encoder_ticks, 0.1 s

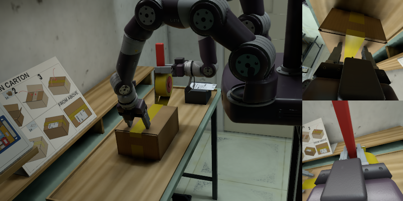R joints 21 8 95 83 -15 -93 4, 444 -273 258, 99 -10 -5, -10 -99 -11, 26. L joints -11 46 29 81 51 33 51, 461 12 140, -5 -42 -91, 100 -10 0, 62. Torso joints 792. Base. Camera 69 1061 740, 28 -87 -41, -96 -26 -9
2287,2141,3129,2995,1872,984,2097,26,1917,2567,2378,2968,2626,2420,2624,62,792,0,0,2048

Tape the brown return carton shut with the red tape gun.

2235,2183,3092,3017,1923,959,2096,16,1917,2573,2390,2950,2625,2423,2625,63,793,0,0,2048
